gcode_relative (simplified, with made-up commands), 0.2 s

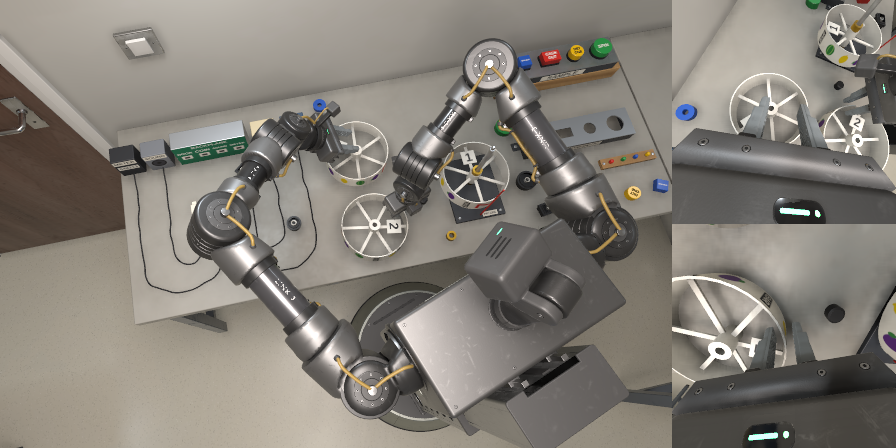R 377 -65 44, 0 0 -100, 1 -100 0, 24. L 572 -19 158, -12 -70 -71, -99 17 0, 39. Base. Camera 120 289 1269, 24 -14 -96, -51 -86 0

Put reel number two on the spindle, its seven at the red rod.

T1 G91 G1 X-0.1 Y0.1 Z-0.5 A0.0 B0.0 C0.0 S0.0
